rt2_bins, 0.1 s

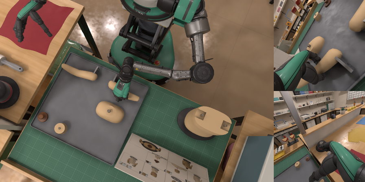R 499 -297 360, 60 43 -67, 57 -82 -1, 96, tips 15 -12 123, 21 106 124, 4 106 125, -13 107 122, -28 104 102. L 507 77 25, -2 23 -97, -98 19 7, 31, tips 15 -23 124, 24 -69 125, 6 -68 125, -10 -40 64, -21 -39 57. Base. Camera 683 234 1187, -18 -8 -98, -42 91 0

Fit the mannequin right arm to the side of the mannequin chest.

0 128 128 128 128 128 128 0 128 128 128 128 128 128 128 128 128 128 128 128 128 128 128 128 128 128 128 128 128 213 128 128 128 128 128 128 128 128 128 128 128 127 128 128 128 128 128 128
